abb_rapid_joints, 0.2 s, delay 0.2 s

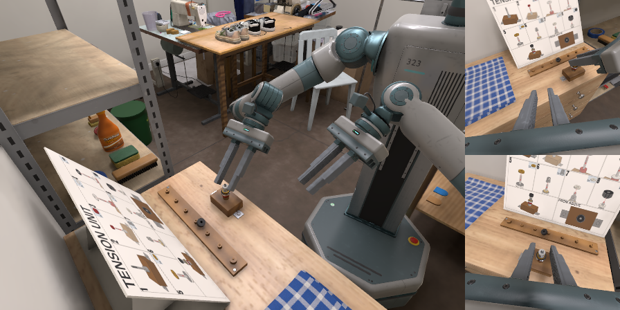R joints 31 48 -19 132 -146 93 42, 634 -348 85, 75 -2 -66, -2 -100 0, 34. L joints 73 7 -71 123 -146 97 66, 571 -146 145, 65 -41 -64, -53 -85 0, 24. Torso joints 635. Base. Camera 1024 -2 600, -60 -49 -63, -60 80 -4
T_ROB_R: MoveAbsJ [31.5,48.0,-19.2,131.7,-146.0,92.7,42.0], vmax, fine, tool0;
T_ROB_R: g_MoveTo 33.6;
T_ROB_L: MoveAbsJ [72.9,7.2,-71.0,122.7,-145.7,96.8,65.6], vmax, fine, tool0;
T_ROB_L: g_MoveTo 24.3;
Set_torso [635.5];
Set_base [0.0,0.0,0.0];

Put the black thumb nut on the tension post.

T_ROB_R: MoveAbsJ [41.2,48.5,-22.7,127.4,-136.7,97.4,32.6], vmax, fine, tool0;
Set_base [-0.1,0.0,0.0];
